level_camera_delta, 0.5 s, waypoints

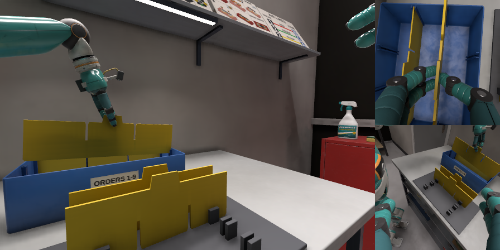R 193 -82 127, -82 52 25, 16 -20 97, 126, tips 0 -75 146, 12 74 147, -12 74 147. L -223 24 500, 26 93 28, 54 10 -84, 0, tips 0 9 144, 12 -6 145, -12 -6 146. Base. Camera 236, 0 7 100, 100 0 0

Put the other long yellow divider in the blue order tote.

R500500500 L495514498502500496500t500473483i500520489m500521488 B500500500
